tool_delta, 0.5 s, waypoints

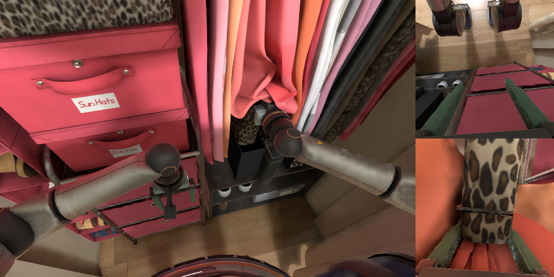R 135 404 505, -24 11 97, -97 0 -24, 70. L -88 576 219, 0 100 0, -97 0 -24, 80. Camera 866, 0 79 62, 100 0 0

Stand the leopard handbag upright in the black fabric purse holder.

R503467501501499500490 L500500500500500500500
